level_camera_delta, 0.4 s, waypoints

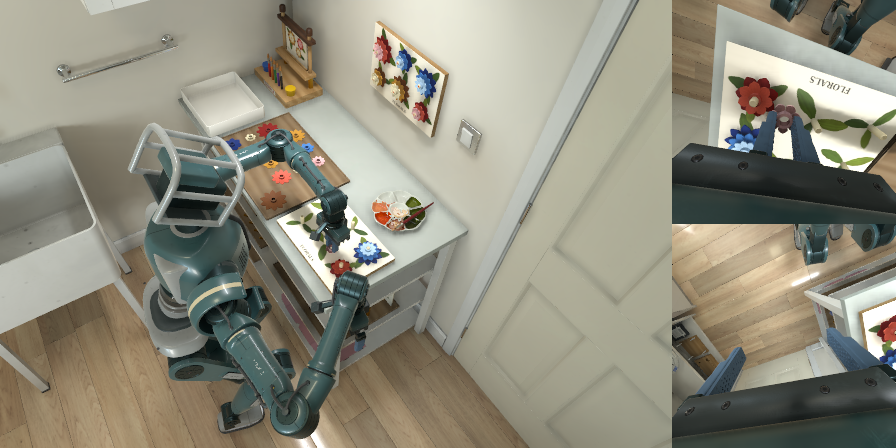R 56 1153 569, -1 100 0, -40 -1 92, 110. L 12 1234 891, -1 100 0, -61 -1 79, 21. Base. Camera 1335, 2 78 62, 100 -2 0

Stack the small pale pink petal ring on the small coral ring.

R500500500 L507500493500500500495 B500500500
